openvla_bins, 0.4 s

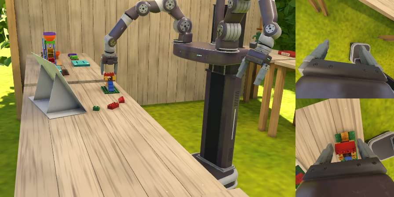R -255 -171 2018, -12 83 55, 95 -6 29, 76. L 439 -87 1350, -40 90 17, -48 -36 80, 94. Base. Camera 543, 3 -96 -29

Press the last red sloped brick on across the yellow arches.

135 107 106 135 107 124 207 128 128 128 128 128 128 255 128 128 128
